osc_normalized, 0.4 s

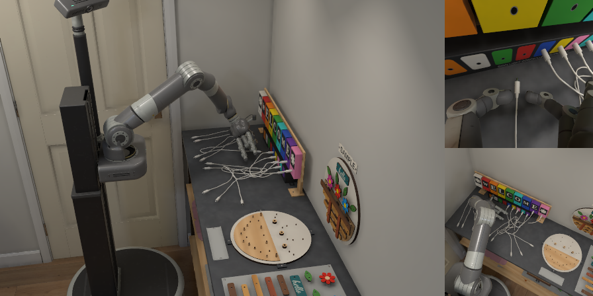R 714 227 878, 54 -28 -79, -34 -94 11, 21, tips 0 -23 158, 30 125 157, 0 21 161, -30 123 159. Base. Camera 215 -1890 2144, 13 85 -50, 99 -16 -1

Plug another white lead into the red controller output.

[0.031, -0.004, -0.125, -0.002, 0.006, -0.013, 0.72, 0.000, 0.000, 0.000, 0.000, 0.000, 0.000, 0.000, 0.000, 0.000, 0.000, 0.000, 0.000, 0.000, 0.000, 0.000]
